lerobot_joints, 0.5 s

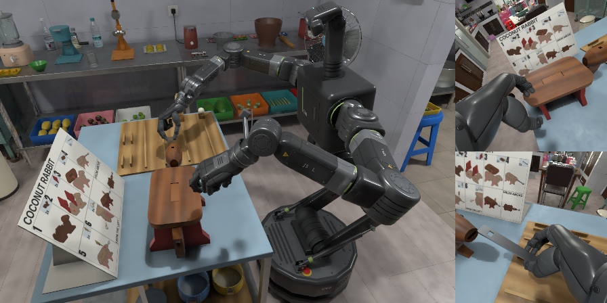R joints 106 40 -105 90 78 -35 70, 633 -99 114, 3 52 -85, 100 -2 2, 14, tips 14 31 124, 23 61 125, 5 61 125, -10 43 56, -22 42 50. L joints 102 73 -71 102 88 -71 35, 526 345 231, 5 -26 -96, -100 -1 -5, 52, tips 15 -13 124, 24 -81 125, 7 -80 125, -10 -40 66, -22 -40 59. Torso joints 207. Base. Camera 593 939 772, -15 -80 -59, -98 19 -1
{"right_j1.pos": 106.4, "right_j2.pos": 40.4, "right_j3.pos": -105.0, "right_j4.pos": 89.8, "right_j5.pos": 77.7, "right_j6.pos": -35.3, "right_j7.pos": 70.3, "right_grip.pos": 15, "right_thumb_x.pos": 14.2, "right_thumb_y.pos": 31.4, "right_thumb_z.pos": 124.3, "right_index_x.pos": 23.5, "right_index_y.pos": 60.8, "right_index_z.pos": 125.2, "right_middle_x.pos": 5.5, "right_middle_y.pos": 60.7, "right_middle_z.pos": 125.1, "right_ring_x.pos": -9.9, "right_ring_y.pos": 42.7, "right_ring_z.pos": 56.1, "right_little_x.pos": -21.9, "right_little_y.pos": 41.8, "right_little_z.pos": 50.4, "left_j1.pos": 101.8, "left_j2.pos": 73.3, "left_j3.pos": -71.4, "left_j4.pos": 101.9, "left_j5.pos": 87.6, "left_j6.pos": -70.7, "left_j7.pos": 35.0, "left_grip.pos": 55, "left_thumb_x.pos": 15.0, "left_thumb_y.pos": -13.0, "left_thumb_z.pos": 124.5, "left_index_x.pos": 23.6, "left_index_y.pos": -80.7, "left_index_z.pos": 125.2, "left_middle_x.pos": 6.6, "left_middle_y.pos": -80.2, "left_middle_z.pos": 125.5, "left_ring_x.pos": -10.0, "left_ring_y.pos": -40.3, "left_ring_z.pos": 65.6, "left_little_x.pos": -21.7, "left_little_y.pos": -39.6, "left_little_z.pos": 59.1, "t1.pos": 207.4, "forward.pos": 0.0, "left.pos": 0.0, "turn_left.pos": 0.0}

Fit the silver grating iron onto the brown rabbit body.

{"right_j1.pos": 105.1, "right_j2.pos": 40.9, "right_j3.pos": -105.1, "right_j4.pos": 93.4, "right_j5.pos": 71.3, "right_j6.pos": -34.6, "right_j7.pos": 77.7, "right_grip.pos": 1, "right_thumb_x.pos": 16.7, "right_thumb_y.pos": 55.3, "right_thumb_z.pos": 115.3, "right_index_x.pos": 21.8, "right_index_y.pos": 50.1, "right_index_z.pos": 121.5, "right_middle_x.pos": 5.1, "right_middle_y.pos": 49.0, "right_middle_z.pos": 119.4, "right_ring_x.pos": -10.0, "right_ring_y.pos": 42.9, "right_ring_z.pos": 56.1, "right_little_x.pos": -21.5, "right_little_y.pos": 41.8, "right_little_z.pos": 50.3, "left_j1.pos": 109.7, "left_j2.pos": 70.3, "left_j3.pos": -71.6, "left_j4.pos": 118.8, "left_j5.pos": 81.2, "left_j6.pos": -82.7, "left_j7.pos": 51.4, "left_grip.pos": 54, "left_thumb_x.pos": 14.9, "left_thumb_y.pos": -13.8, "left_thumb_z.pos": 124.4, "left_index_x.pos": 23.5, "left_index_y.pos": -80.8, "left_index_z.pos": 125.2, "left_middle_x.pos": 6.6, "left_middle_y.pos": -79.6, "left_middle_z.pos": 125.4, "left_ring_x.pos": -10.1, "left_ring_y.pos": -40.3, "left_ring_z.pos": 65.6, "left_little_x.pos": -21.4, "left_little_y.pos": -39.5, "left_little_z.pos": 58.8, "t1.pos": 207.6, "forward.pos": 0.1, "left.pos": 0.0, "turn_left.pos": 0.0}
